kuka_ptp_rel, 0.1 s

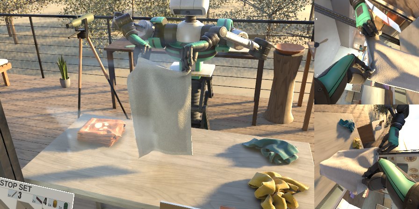R joints 117 29 -104 63 131 -58 -80, 636 -84 1300, 57 0 -82, -10 99 -7, 0, tips 16 39 124, 22 51 126, 3 49 127, -13 50 123, -23 56 111. L joints 87 45 -63 90 75 -49 -22, 635 126 1303, 62 -2 -79, -44 82 -36, 0, tips 18 -46 123, 23 -58 128, 2 -48 126, -12 -48 122, -27 -47 109. Torso joints 375. Base. Camera 1795 398 1733, -84 -30 -45, -32 95 -4

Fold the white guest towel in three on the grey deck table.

; hold
